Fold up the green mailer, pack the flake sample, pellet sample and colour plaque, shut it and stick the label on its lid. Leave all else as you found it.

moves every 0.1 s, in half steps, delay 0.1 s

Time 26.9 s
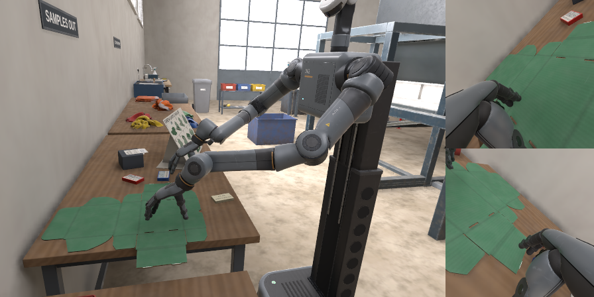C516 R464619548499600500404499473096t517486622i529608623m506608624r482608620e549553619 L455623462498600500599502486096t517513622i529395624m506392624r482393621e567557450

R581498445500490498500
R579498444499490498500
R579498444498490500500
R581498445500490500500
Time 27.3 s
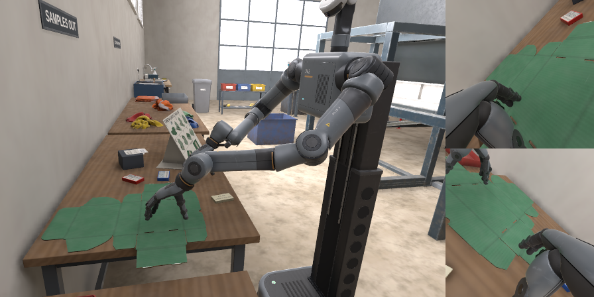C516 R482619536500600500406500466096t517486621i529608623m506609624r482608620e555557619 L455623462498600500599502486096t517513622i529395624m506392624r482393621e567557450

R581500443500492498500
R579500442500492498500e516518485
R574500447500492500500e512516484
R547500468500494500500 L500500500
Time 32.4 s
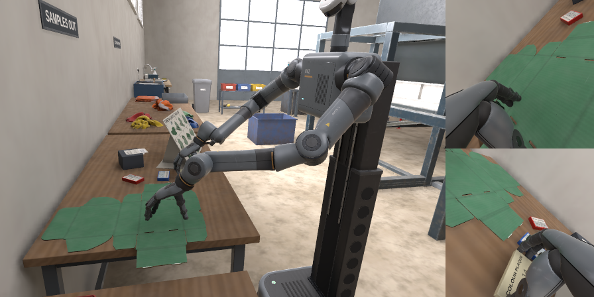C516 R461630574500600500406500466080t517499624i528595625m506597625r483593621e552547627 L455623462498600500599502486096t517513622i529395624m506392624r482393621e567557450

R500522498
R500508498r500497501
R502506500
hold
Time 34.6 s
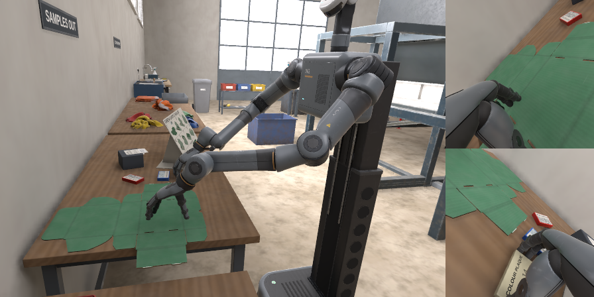C516 R460634573499600501406499466081t518498624i528596625m506596624r483593621e552549626 L456623462498600500599502487096t517513622i529395624m506392624r482393621e568558450

R504484501t500498500i500502500m500503500r500502500
R500444500t500498500i500502500m500503500r500503500 L500500500
R499424496t500497500i500503500m500504500r500505500
R499440485500498500500t500492498i501505499m500508500r499508500
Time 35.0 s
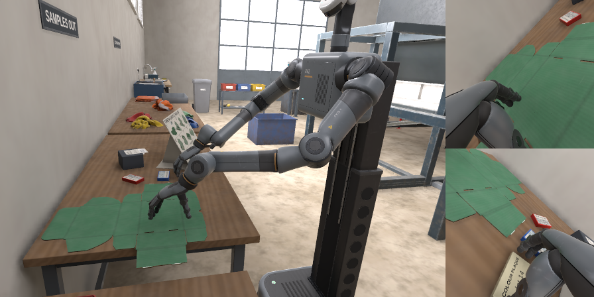C516 R460629573500600500406500466087t517496624i528598625m506599624r483595621e552546629 L457623463498600500599502488096t517513622i529395624m506392624r482393621e569559450

R494462472500496500500i501506499
R487474452500492500500r500505500
R483482432500490500500i500503499r500505500
R479486413500488500500t500499500
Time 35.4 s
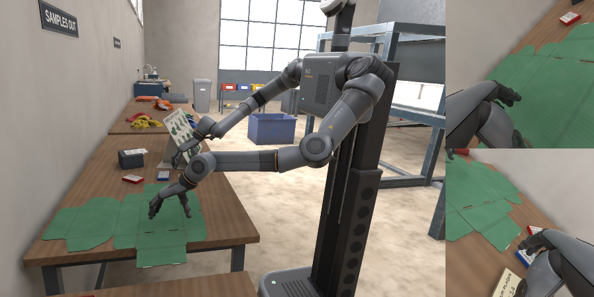C516 R459618565499600500407499462096t517488622i529605624m506607625r482604621e548543627 L457622463498600500599502488096t517513622i529395624m506392624r482393621e569559450

R477488404500486500500r500502500
R476490400500484502500
R476494400500484502500e453504436
R474496400500484502500
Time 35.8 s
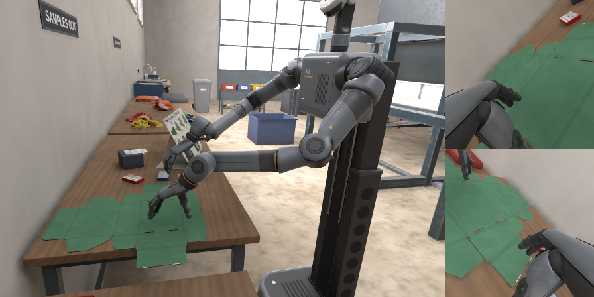C516 R454616544499600500412499452096t517487622i529606623m506607625r482607621e538546614 L457623463498600500599502488096t517513622i529395624m506392624r482393621e569558450

R478496417500488502500
R492498457500494500500
R498498489
L501498502
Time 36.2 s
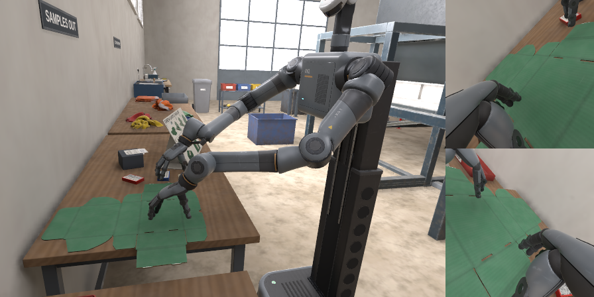C516 R450616529499600500416499446096t517487622i529606623m506607625r482607621e533546605 L457623463499600500599501488096t517513622i529395624m506392624r482393621e569558450

hold
hold
hold
B500500508
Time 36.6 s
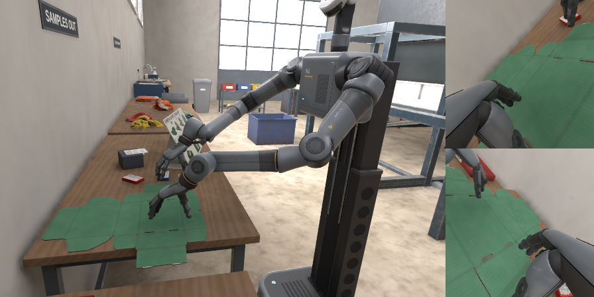C516 R450616530499600499416499446096t517487622i529606623m506607625r482607621e533546605 L457623463498600500599502488096t517513622i529395624m506392624r482393621e569558450

B500500524
R500500498 L502500499 B500500543
R502500494 L502500494 B500500557
R502498492 L502500492 B500500562
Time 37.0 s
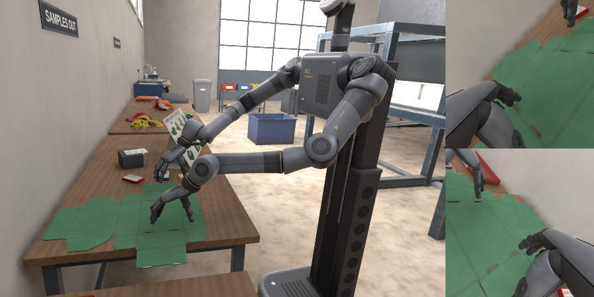C516 R450616516499600499421498439096t517487622i529606623m506607625r482607621e525546595 L464622450499600500600501496096t517513622i529395624m506392624r482393621e579558445

L502500494 B500500559
L502500501 B500500549
R500500504 B500500533
L499498506 B501500513
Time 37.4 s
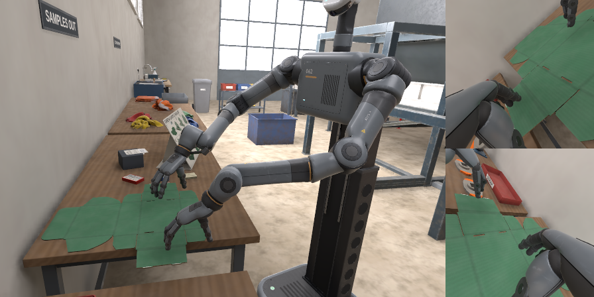C516 R456616486499600499432499426096t517487622i529606623m506607625r482607621e517546580 L480623424498600500599502513096t517513622i529395624m506392624r482393621e593559439

R497500505 L496498507 B508500500
R497502505 L495500504 B521500495
B535500495
B544500496
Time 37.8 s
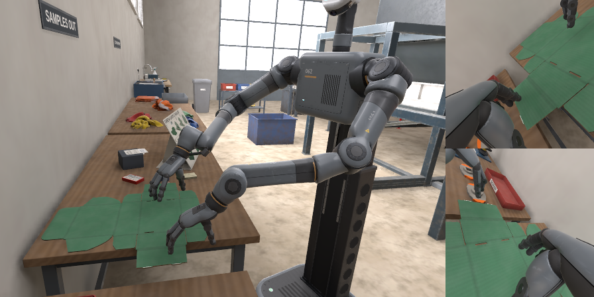C516 R453615485498600499433498426096t517487622i529606623m506607625r482607621e513546578 L478621422498600499599502514096t517513622i529395624m506392624r482393621e588559438

B547500496
B542500496
B530500497
B515500498
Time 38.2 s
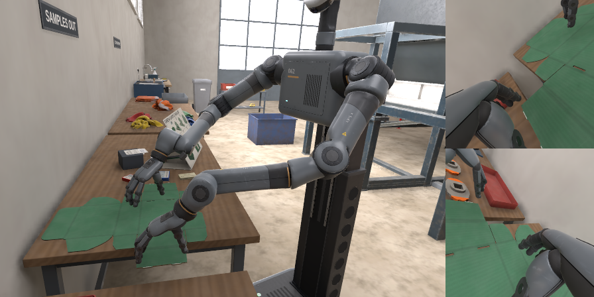C516 R432617476500600500432499427096t517487622i529606623m506607625r482607621e494546570 L455624413499600500599501512096t517513622i529395624m506392624r482393621e567558428

B499500493
R512490506 B485500479
R512490508 B474501460
R510492512 L508490511 B466502445
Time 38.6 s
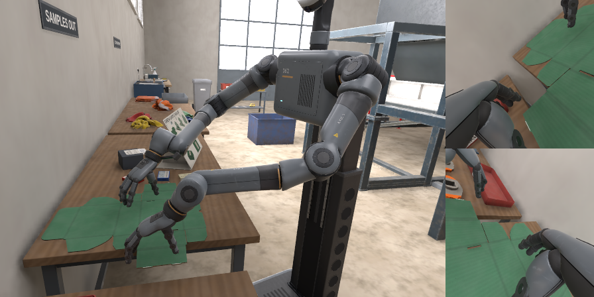C516 R431617480500600500430500428096t517487622i529606623m506607625r482607621e497546574 L453624417499600500600501510096t517513622i529395624m506392624r482393621e568559429

R504496511497500501500 B462502439
R499500502 B463502442
B468501451
B476501465
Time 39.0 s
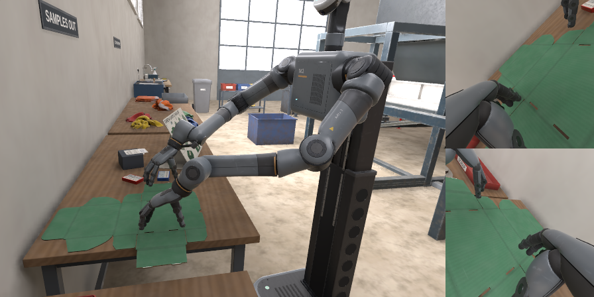C516 R445615521498600498417498444096t517487622i529606623m506607625r482607621e529546600 L454622455498600500599502490096t517513622i529395624m506392624r482393621e566558445

L499504494 B489500484
R497502495 L499502496
R495504495
hold
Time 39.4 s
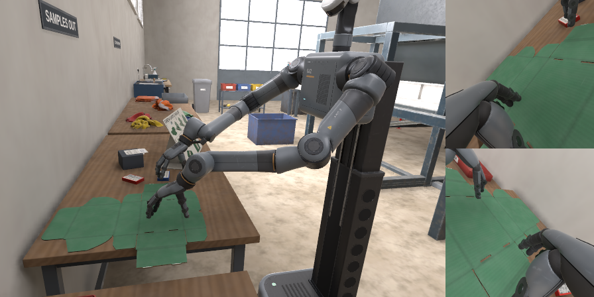C516 R450615530498600499415498448096t517487622i529606623m506607625r482607621e534546603 L455622463498600500599502485096t517513622i529395624m506392624r482393621e567558447

L500500498
hold
hold
hold
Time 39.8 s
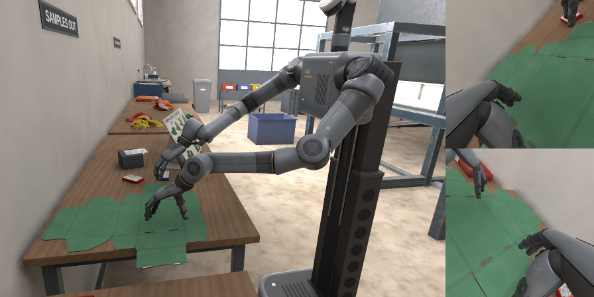C516 R449616528499600499415498447096t517487622i529606623m506607625r482607621e533546603 L455622462498600500599502486096t517513622i529395624m506392624r482393621e567558446

hold
hold
R496516462 L500500498
R490532424
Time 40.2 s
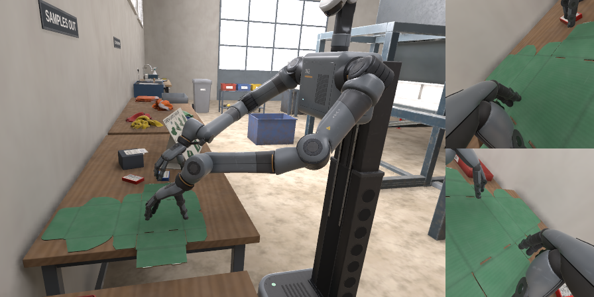C516 R448616528499600499415498448096t517487622i529606623m506607625r482607621e533547600 L455623462499600500599501486096t517513622i529395624m506392624r482393621e567558446

R487540407
R488538414 L499502496
R495522446
R499506484
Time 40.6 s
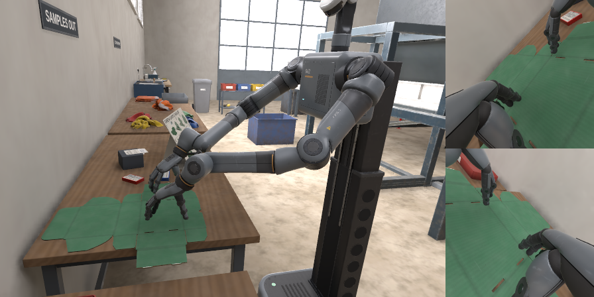C516 R446624511499600499415499447096t517487622i529606623m506607625r482607621e530550583 L455623461499600500599501486096t517513622i529395624m506392624r482393621e567558446

hold
hold
hold
hold
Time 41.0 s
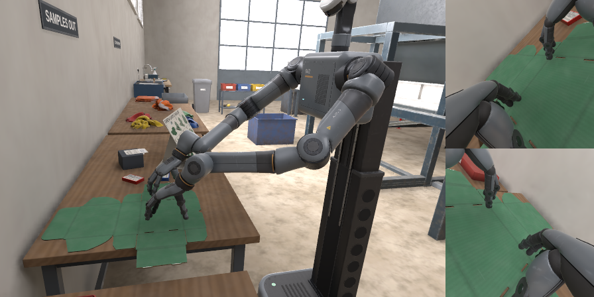C516 R446625509498600499415498447096t517487622i529606623m506607625r482607621e530550581 L455622462498600500599502486096t517513622i529395624m506392624r482393621e567558446

R500500498 L500500498
R500500498 L500500498
hold
hold
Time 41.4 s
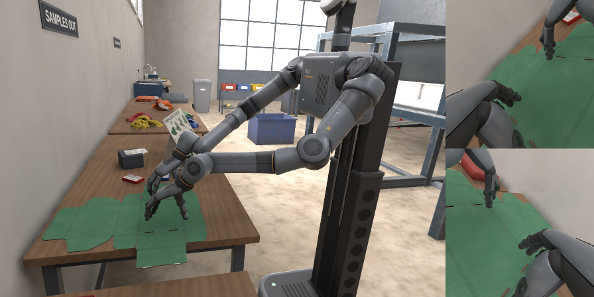C516 R446625509498600499415498447096t517487622i529606623m506607625r482607621e530550581 L455623461499600500599501486096t517513622i529395624m506392624r482393621e567558446

R499530496 L500530500
R499556494 L502558500
R499552496 L502554500
R498534500 L500534500
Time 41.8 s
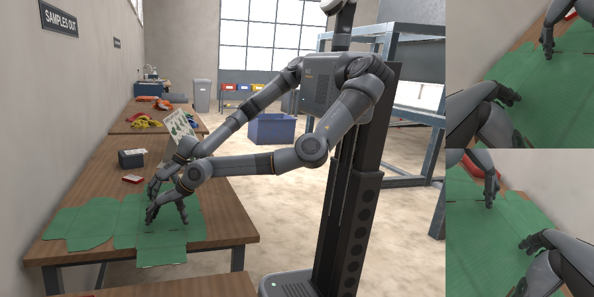C516 R446632508499600499415498447096t517487622i529606623m506607625r482607621e532551574 L455630461499600500599501486096t517513622i529395624m506392624r482393621e565558450

R500520500 L502522502
R504518501 L504520501
R502516500 L503520503
R508516502 L510518502m500501501
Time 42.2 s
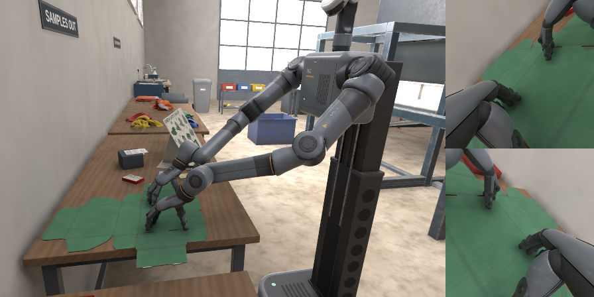C516 R446634508497600499415497447096t517487622i529606623m506608624r482607621e532552571 L455633461496600500599504486096t517513622i529395624m506392624r482393621e564558451

R537518508m500499501 L537518508
R568516517t501499500m500498501e529530574 L567518514t501500500
R581516521e537530577 L583516516t502501500m500504502
R579516521t503497499m500496501 L583516516m500505502
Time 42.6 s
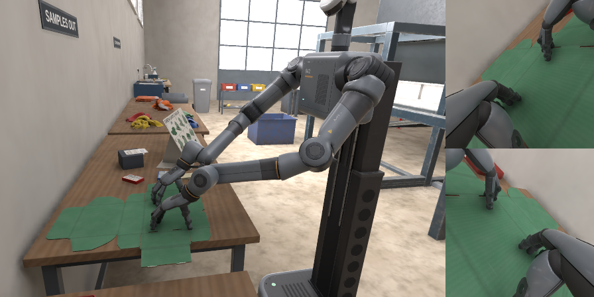C516 R455634509497600499415497447096t515489622i529606623m506610624r482607621e537556584 L463633463497600500599503486096t515512622i529395624m506390624r482393621e576565447

R576516518t503497499m500495501 L577516512t503502500m500506502
R572516517t503497499 L573516511
R574516520m500495501 L575516512t503502499m500507501
R575516520t503498500m500494502 L575516512
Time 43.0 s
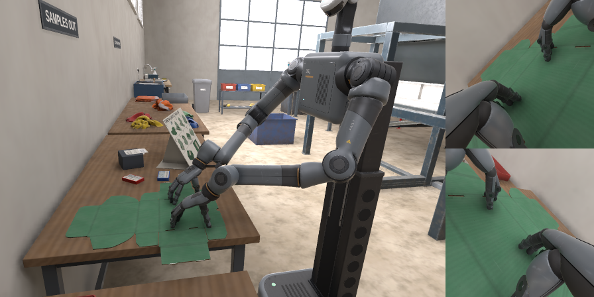C516 R468634512497600499415497447096t516487622i529606623m506609624r482607621e543560593 L477633467497600500599503485096t516512622i529395624m506390624r482393621e588569444

R575516520 L575514512m500508501
R575516520m500494502e543510540 L575514512501498496500t502501500
R575516520m500494501e543508538 L575514514t500511495i500501500m500506501
R575516520t502499500m500493501e546508534 L575512514t499504499i500507502m500506501
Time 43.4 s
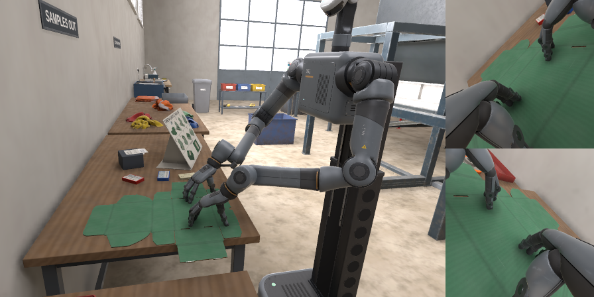C516 R483634516497600498415497447096t517487622i529606623m506609624r482607621e553563602 L492633470496600500599504485096t518513621i529395624m506392624r482393621e603572443

R575516520m500493501e546508532 L577512514t499483504i499512503m500509502
R572516519t501499500e545506528 L571512513t500471506i499512503m500511502
R548516514m500494501e529504516 L545512508t501476504i500507502m500509502
L520516502t504490501i501497499m500501500
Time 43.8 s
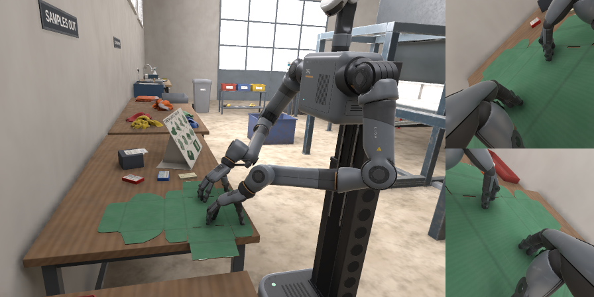C516 R498634519497600498415497447096t518488622i529606623m506607624r482607621e562564609 L507633473496600500599504486087t513506623i528408627m506398625r482393621e617573443

Lt505500501i501492498m500496499
Rt501497499m500494502 Lt504505501i501490498m500496500
R509516506 L504518501t504508500i501489497m500495500
R527516510 L508518500t504509499i501491498m500497500
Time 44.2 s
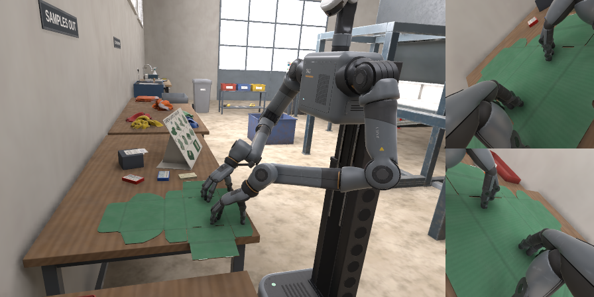C516 R500634519497600498415497447096t517487622i529606623m506606624r482607621e563564610 L509633473498600500599502485083t513500625i528404627m506398625r482393621e618573443

R544518513503498497500m500495501 L512518501t503508498i501493498m500497500
R554518516 L516516501m500497500
R554516516501498496500t501498499 L523516505t502507498i500497499
R544516513501498496500 L539516508500498498500m500499500
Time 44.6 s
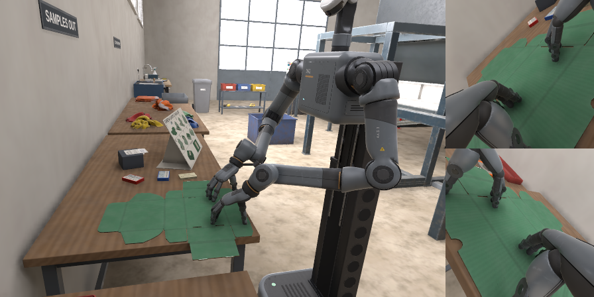C516 R507634521497600499416497446096t517487622i529606623m506609624r482607621e568564613 L510633473497600500599503485094t515506624i529397624m506395625r482393621e619573443

R530514511501498496500t499500500m500490502 L553514511500496498500t502504499
R519514506t499501500m500489502 L559514510500496498500
Rt499502501m500488503 L558512508500496498500i500499500e550490504
L538512504m500503501e531492500
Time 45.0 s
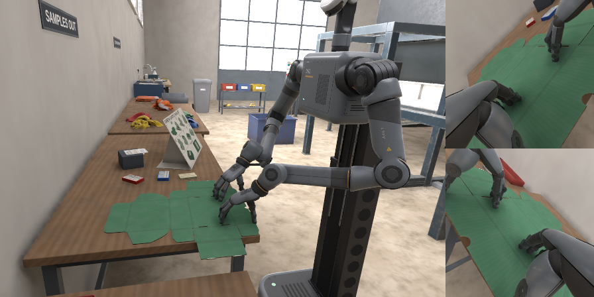C516 R513635522496600497417495445096t517486621i529606623m506610623r482607621e572564615 L519633476497600500599503487096t515509623i529396624m506390624r482393621e628572445

Ri500501500m500495502 Lt501503500
Rt500507502i500497501m500497501r500495500 Li500499500m500507502
Ri500497501m500498500 Lm500508502
Ri500497501 Lm500509502
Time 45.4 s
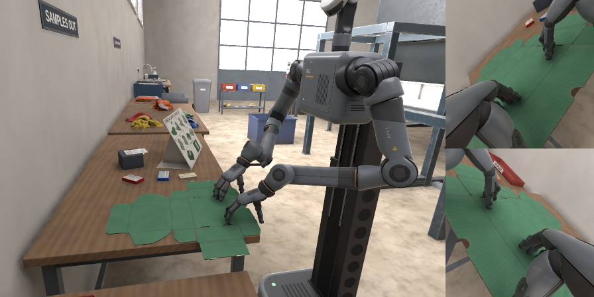C516 R513635522496600497417495445096t517488622i529605624m506609624r482604621e573564616 L523634476496600500599504488096t517512622i529394623m506387623r482393621e632571446

R502512502t500506502i500498501m500495502r500498500 Lm500511503
R498502500500500500500t500509502i500494502m500491502r500496500 L498502500500500500500m500512503
Rr500495500 Lm500512503
Lm500510502
